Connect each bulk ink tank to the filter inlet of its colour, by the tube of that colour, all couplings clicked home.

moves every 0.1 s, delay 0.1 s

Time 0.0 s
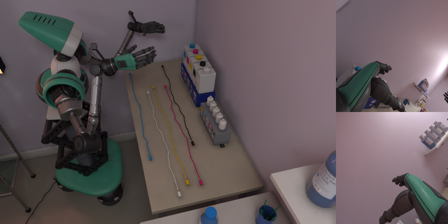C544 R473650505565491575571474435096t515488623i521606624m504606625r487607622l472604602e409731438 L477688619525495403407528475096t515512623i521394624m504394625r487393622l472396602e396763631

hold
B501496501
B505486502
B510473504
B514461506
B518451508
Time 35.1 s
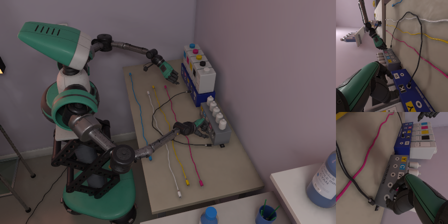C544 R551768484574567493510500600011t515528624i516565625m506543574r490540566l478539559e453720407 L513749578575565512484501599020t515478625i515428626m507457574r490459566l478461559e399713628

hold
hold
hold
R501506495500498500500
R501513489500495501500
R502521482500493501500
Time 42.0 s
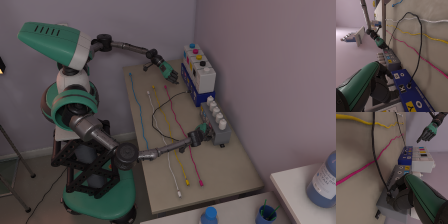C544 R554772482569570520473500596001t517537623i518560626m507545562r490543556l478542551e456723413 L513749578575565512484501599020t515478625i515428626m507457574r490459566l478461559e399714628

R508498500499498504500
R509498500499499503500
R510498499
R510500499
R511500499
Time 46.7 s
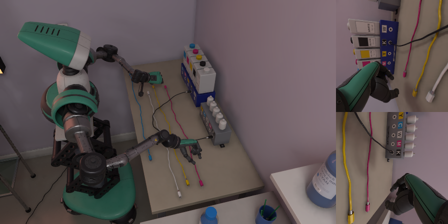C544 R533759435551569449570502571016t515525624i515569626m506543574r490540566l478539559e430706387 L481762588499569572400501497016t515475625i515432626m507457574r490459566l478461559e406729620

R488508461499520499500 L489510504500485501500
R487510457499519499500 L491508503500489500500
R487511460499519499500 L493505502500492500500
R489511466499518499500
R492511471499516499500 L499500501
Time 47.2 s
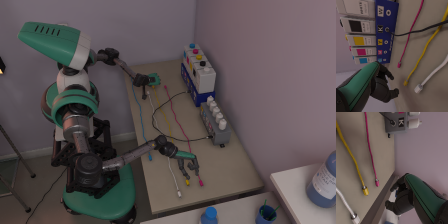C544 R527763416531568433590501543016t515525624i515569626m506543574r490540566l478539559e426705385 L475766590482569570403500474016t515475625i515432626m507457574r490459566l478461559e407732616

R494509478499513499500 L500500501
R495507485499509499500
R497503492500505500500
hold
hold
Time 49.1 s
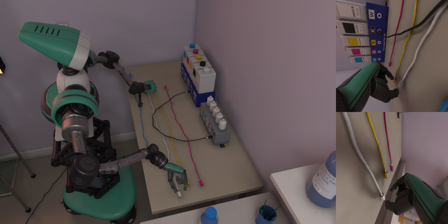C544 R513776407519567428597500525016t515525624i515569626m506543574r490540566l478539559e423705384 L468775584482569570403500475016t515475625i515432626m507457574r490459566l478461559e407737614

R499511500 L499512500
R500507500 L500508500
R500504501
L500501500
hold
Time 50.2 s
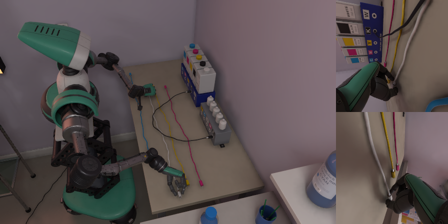C544 R512782406519567428597500525008t515530624i516562625m506543574r490540566l478539559e424706384 L468781583483569570403501475009t514470625i515436626m507457574r490459566l478461559e406739613

R500502500t500504500i500496500 Lt500495500i501509499
Rt500504500i501494500 Lt500495500i501510499
Rt500499500i500496500 Lt501494498i502511497
Rt501506498i501493497r500500499 Lt502487495i503517494m500500497r500500497l501500498
R499501499t502513496i503487495m501500497r500500497l501501498 L500501500t503481493i504521491
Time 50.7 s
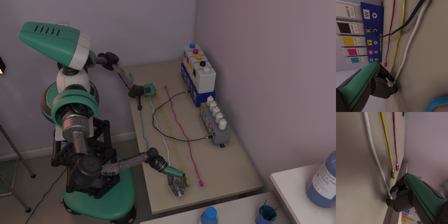C544 R513782406519567428597499525004t514532625i515559627m506543574r490540566l478539559e425706385 L468781583483569570403501475003t514467625i515441627m507457574r490459566l478461559e406739613

R499495501t502518494i503483493 L500495499t503479492i503517492m500500497r500500497l501500497
R499487503r500500497l501501497 L500487498m500500497r500500497l501500497
R501476508t502514496i502486495m500500497r500500497 L504476501t502484495i502515494m500500497e509486504
R501471513500499500500t501509498i501491497m500500497l501500498 L508469504500502500500t502490497i502511496m500500497r500500497l500500498e514469510
R503473515500494500500t501507498i501493498m500500497r500500497l500500498 L511470510500508501500t502491498m500500497r500500497l500500498e505464517
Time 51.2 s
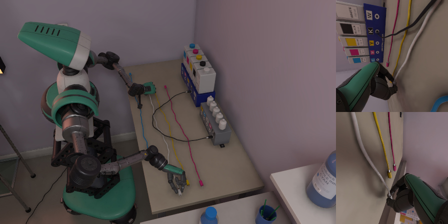C544 R513779407518567428597500525002t515533624i516558625m507543571r490540563l479540556e424705384 L468778583482570570403500475002t514466624i516442626m507456570r490459562l479461556e407737614

R504477516500488500500m500500497l500500498 L514474516500515501500m500500497l500500498e489469522
R505481519500484501500m500500497r500501497l500500498 L514479521500519500500t502490497i502511497m500500497r500499497l500499498
R507482522500481500500m500500497l500501498 L514482523499520500500t502487496i502511496m500500497
R509484524500480500500m500500497r500501498 L514485523499520500500t502485495i502513495m500499498l500499499
R509485525500480500500t501509498i502490497m500501498r500501498 L514486521500520500500t501484495i502515494m500499498r500499499l500499499
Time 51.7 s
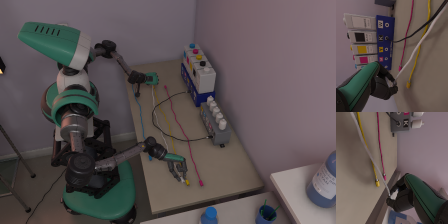C544 R516765417534567433589500545003t515533624i516558626m507543566r490541558l479540553e420701383 L476764591500569572400500500003t515467625i516442626m507456565r490459557l479460552e401721625

R509487526500480500500t501511497i502488496m500501498l500501499 L513488517500520499500t502483494i503517494
R508489526500480501500t501512496i502487495r500501499 L513490513499520499500t502482494i504519493l500499499
R508491526500480500500t501514495i502485494r499501499l500501499 L512492508499520500500i503519493r499499499
R507493527501480500500t502516495i503484494 L511494504500520500500
R506497528501480500500t502517495i503484494r500501499 L511497499500520500500
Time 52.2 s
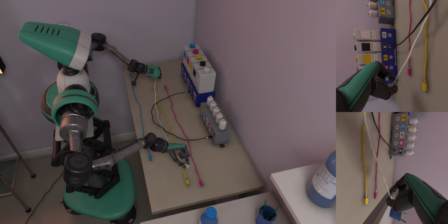C544 R521759432555566449568501574003t515533624i516558625m507545563r490542557l478542551e419700382 L483758599525570567406500535002t515466624i519442626m507455563r490458556l478458551e387713631

R506498528501480500500 L512499496499520500500
R506500529500480501500 L512500493499520500500
R506501529500480501500 L512500490500520499500
R506502530500480500500 L512501487500520499500
R507503531500479500500 L513502485499520500500
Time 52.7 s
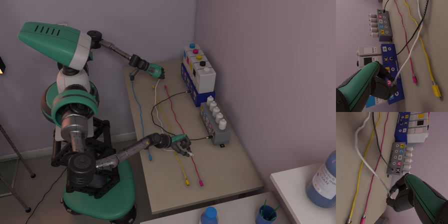C544 R524758448569567472537501593002t515534624i516558626m507545563r490543556l478542551e423702383 L490757595547569555424500565002t515466624i516442626m507455563r490457556l478458551e382710632

R508503533500479501500 L516503482499520500500
R510503534501480501500e522510510 L518504481500520500500
R511503535501480500500 L521504479500520500500
R511503535500480500500 L524504478500520500500
R511505536500480500500 L526504476500519500500e531496492
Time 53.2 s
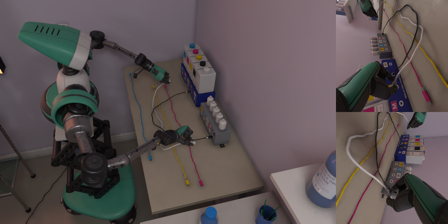C544 R528759464574567496506500600002t515534624i516558626m507545563r490543556l478542551e433707388 L498758587562569537449500586002t515466624i516442626m507455563r490457556l478458551e388710631

R512504538500482500500 L528503474500517500500
R513503543500488500500 L531501470500511500500
R513504547 L533502465499506500500
R513502547500498500500 L533502465500503500500
R512502543e526507528 L530502468500502500500
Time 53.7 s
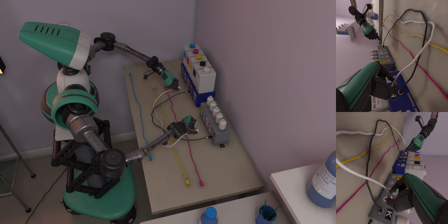C544 R535761488572567516477501597002t515534624i516558626m507545563r490543556l478542551e447715400 L516760570569570518474500597002t515466624i516442626m507455563r490457556l478458551e406711625

R510501534501499500500e520504523 L524500475e527501481
R507500524 L516500482
R503499512 L508498491
R499500504500500499500t502511497i501488496m500501499 Lt502485495i503517494
Rt501507498i500493498 Lt502490497i502511496
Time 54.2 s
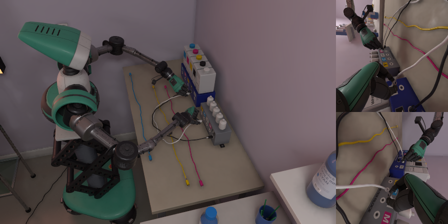C544 R540762503572567518476500597002t515534624i516558626m507545563r490543556l478542551e456718411 L527761559570570517476500597002t515466624i516442626m507455563r490457556l478458551e419712616

L499500500t501492498i501510497
Rm500500501
Rr499500500 Lm500500501
L500500500
L500500500
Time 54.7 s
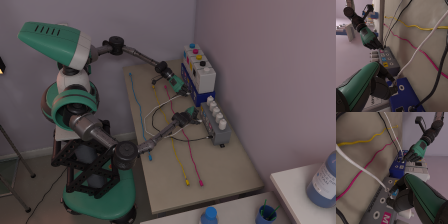C544 R540762504572567518476500597004t515533624i516559626m507545563r490543556l478542551e456718410 L527761559570570517476500597003t515467625i516441626m507455563r490457556l478458551e419712616

hold
L500500500
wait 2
R501506500500499501500t502510497i502489496 L500506500500500501500t502487496i502512496
R503513500499499502500t502511497i502488496 L502514499500500502500i502513496
R504520501499499503500t501512496i502487495 L504522498499500503500m500500499
R506521502499499503500i502488496m500500499 L506524499499501504500
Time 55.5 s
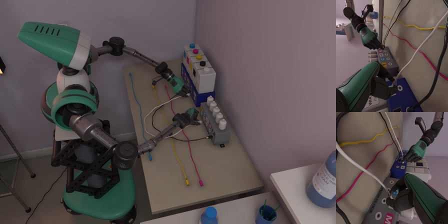C544 R540765503571568518475501597003t515533624i516558626m507545563r489543556l478542551e457719411 L527764559569571517476500597003t516466624i516442626m507455563r490457556l478458551e420713615

R509516502 L508518500
R510508502500500501500 L509509501500500501500
R508502502 L509503501
R506500502 L507501502
R505499502 L505500501
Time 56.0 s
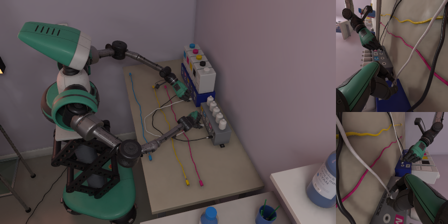C544 R544772505569570518474500597003t515533624i516558626m507545562r489543556l478542551e459722417 L532772559566573516476500597003t516466624i516442626m507455563r490457556l478458551e423717611

R505499501 L505499502
R504499500 L505499502
R504499501 L504499501
R504500501 L504500501
R505500500t502513496i502486495 L505500502t501486495i503515494
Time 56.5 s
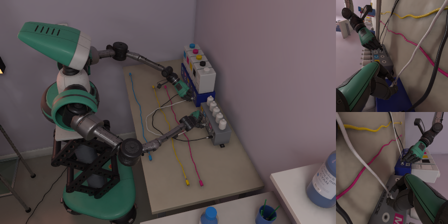C544 R547772505569570518474500597003t515534624i516558626m507545562r489543556l478542551e460723419 L534772560566573516477500597003t516466624i516442626m507455563r490457556l478458551e425718609

R506500500t502516495i503484494 L506500503t500483494i503517493
R507500500t502518494i503481493 L506500503t500481493i503520492
Rt502521492i504479491 Lt500479492i503522491
Rt501523491i503477490 Lt501476491i505524490
Rt502525490i505475488 Lt501474490i504527488
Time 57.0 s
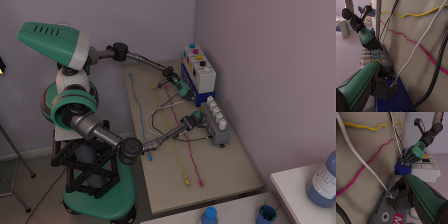C544 R547772505568570519474500596003t516534624i516558626m507545562r489543556l478542551e460723420 L535772560566574516477500597002t517466624i516442626m507455563r490457556l478458551e425719608

Rt501525490 Lt503474489
Ri502474488
Rt502525490 Li505526488
hold
L504499502
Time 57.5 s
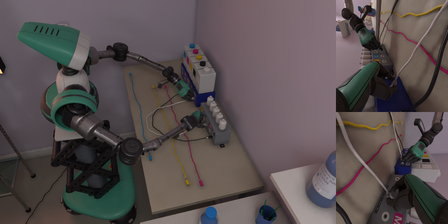C544 R548772505569570518474500596002t516534624i517557626m507545562r489543556l478542551e460723420 L535772560566574516477500597002t515465624i516442626m507455563r490457556l478458551e425719608

hold
hold
hold
hold
R505500501500501501500t502527489i504473487 L505499503500500500500t504473488i505528486
R506500501500502501500t503529488i505472486 L507498504500501501500t504471487i506530485
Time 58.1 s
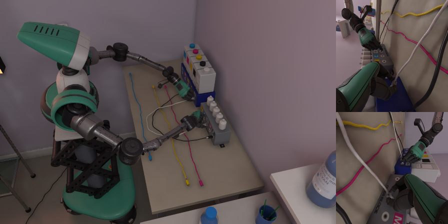C544 R548772505568571518474500596002t516534624i517557626m507545562r489543556l478542551e460723420 L535772560566574516477500597002t515465624i516442626m507455563r490457556l478458551e425719608

R506499501500503502500i505471486 L508498505
R507499501 L509499505
R508500500499501501500 L510500506500500500500
R509501500 L511500507
R510501499 L512500508
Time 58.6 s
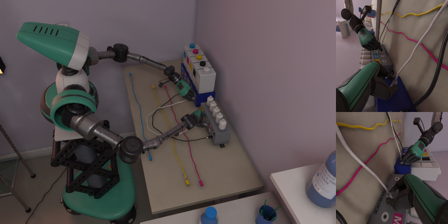C544 R548771506567573516476500597002t517534624i516557626m507545562r489543556l478542551e461723421 L536771560564575514479500598001t517465624i516442626m507455563r490457556l478458551e427719606

R510501499 L512500508
R511501499 Lt500473488i506532484
R513502499
R513501499
R513501499
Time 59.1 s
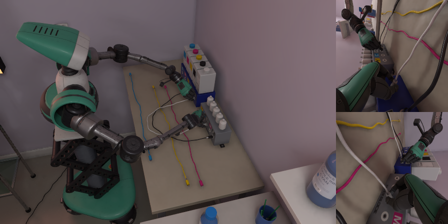C544 R549771506566573517476500597002t518535624i516558626m507545562r489543556l478542551e462723422 L537771561565575514479500598001t519464624i516441626m507455563r490457556l478458551e427720605

hold
hold
hold
R505501499 L504501503
R501501499 L500500501
R498500500e498495493 L498500499
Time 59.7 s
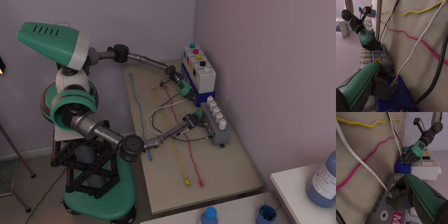C544 R549771506566573516476500597002t518535624i516558626m507545562r489543556l478542551e462723423 L537771561565575514479500598001t518464624i516441626m507455563r490457556l478458551e427720606

R496500500 L496500498e498493505
R496500500500501500500 L496500498e499495503
Rt501522492i504477490 L497499498t502474489i505529486
R497499500t502523491i505476489 Lt503472488i506531485
Rt503526489i505473487
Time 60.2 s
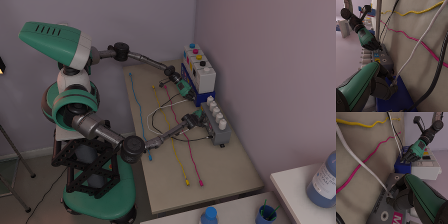C544 R549771506567573516477500597002t516535624i516558626m507545562r489543556l478542551e462721421 L537771561565575515478500598001t517465624i516442626m507455563r490457556l478458551e426718607

Rt503529487i505471485
Rt503522491i504477490 Lt502478492i504524490
R498499500t501508498i501492498 L498499498t501492498i502508498
R498499500t500499500i499501500 Lt500501500i500499500
R498498500t500498500i499501500 L499498498i500499500
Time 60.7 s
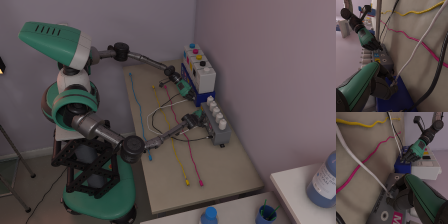C544 R549771506567573515477501597003t516534624i516559626m507545562r489543556l478542551e462721421 L537771561565575515478500597003t517466624i516441627m507455563r490457556l478458551e426718607

R498497500t500498500i499502500 L498497498t500501499i499498499
R496490499t500498500 L495491499t501501499i500498499
R492483497t500495499i499506499m500500502r500499501l500499501 L491483499t500504499i499493499m500500502r500501501l500501501
R487473493t499493500i499509499r501497503l500500503 L485474500t499508500i499491500r501503503l500500503
R485469488500501500500m499498507r500498506l501498505 L481469503500498500500t498506501i499493500m500501507r500502506l500501504
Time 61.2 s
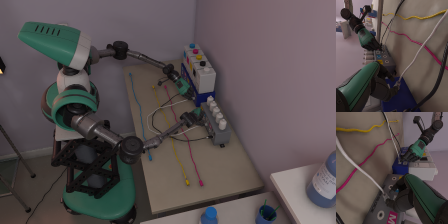C544 R546766505567573515477501597010t516529624i515562626m507545563r490542556l478541551e461720419 L534766560565575515478500598009t517470624i516436625m507455563r490458557l478459551e425716609

R488474483500505500500t499497500i500504500m499498508r500499504l501499503 L482475508500493500500m500501504r500501504l501502506
R493484480500511499500r500500503l501498505 L486485511501488500500m499500506r500500503
R498493476500516499500m500501504r500500502 L489493511501484500500i500501500m499499504r500500502l500500502
R501497473499518499500m500500502r500500502 L492496511501482499500i500501500r500500502l500500502
R502499470499519499500m500500502r500500502l500500502 L492498513501480499500m500500502r500500502
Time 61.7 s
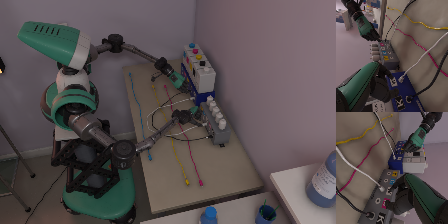C544 R542757496569572506491501600016t515525624i515569626m506543571r490540562l479539558e456714408 L526757564562574525464499593017t515475625i515431626m506456570r490460562l478461558e419709617

R502500468499520498500m500500502r500500502 L491499516502480499500m500500502r500500502l501501502e494502504
R503501466499521498500r500500502 L490499518502480499500r500500502
R503500465499521498500r500500502 L491499518501480498500m500500502r500500502
R503501466499520499500 L491501517501480499500
R503501467499520499500 L492501517501480499500
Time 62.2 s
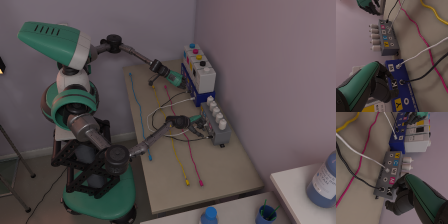C544 R544757476568570477529502596016t515525624i515569626m506543574r490540565l478539560e450713401 L521757574549572548431498573016t515475625i515431626m506456573r490460565l479461560e415711619

R504501468499520498500e495500495 L492501517502480499500
R504502470499520498500e497500497 L492501516502480499500
R504502472499520498500e500501500 L493501515502480499500
R503503473499520499500 L493502514502480499500
R503503474498520499500 L494503514502480500500
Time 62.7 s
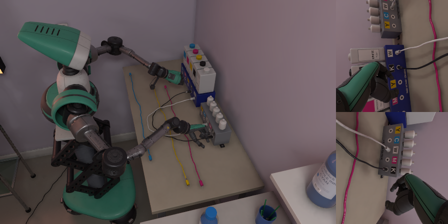C544 R546758459557568454561502579016t515525624i515569626m506543574r490540566l478539560e447713399 L516758583530570565410498544016t515475625i515431626m506456574r490460566l479461560e416713618

R504503473498520498500 L494503514502480499500e510501492
R504505466499520498500 L491505519502480499500
R505508457499519499500 L488508524502481499500
R505510451499519499500 L487510527501481500500
R505511452499519498500 L487511527501480499500
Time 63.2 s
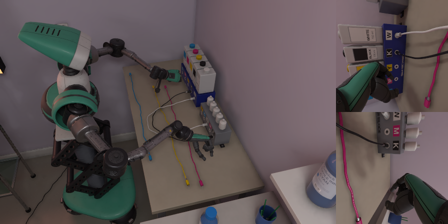C544 R548761440539566436585502553016t515525624i515569626m506543574r490540566l478539560e448715400 L510761594506568573400499510016t515475625i515431626m506456574r490460566l479461560e419715615

R505512457499519498500 L489511524502481499500
R505512464499517499500 L491512520502483500500
R504510474499513499500e506501506 L494510515501487500500
R502507482499509499500 L496507510501491499500
R500502490499505499500 L497503505501495500500
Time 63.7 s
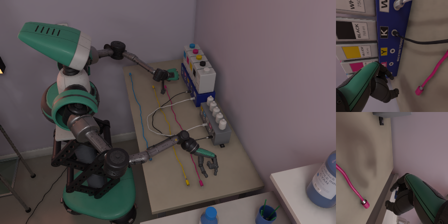C544 R550767421520565426597500526016t515525624i515569626m506543574r490540566l478539560e448717401 L505767604485567573402500480016t515475625i515431626m506456574r490460566l479461560e420719613

hold
L500499500500500500500
hold
R500500501 L499500500
R495504502 L496504497
R489508502 L492508493
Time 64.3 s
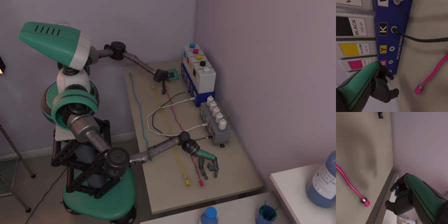C544 R549768419518564425597500523016t515525624i515569626m506543574r490540566l478539560e449717401 L504767605484567573403500478016t515475625i515431626m506456574r490460566l479461560e420719613

R482514503 L486514488
R478518503500499500500 L483517485499499500500e498506500
R480519503 L484519486e499506499
R486518502 L488517490
R493517502 L493517495
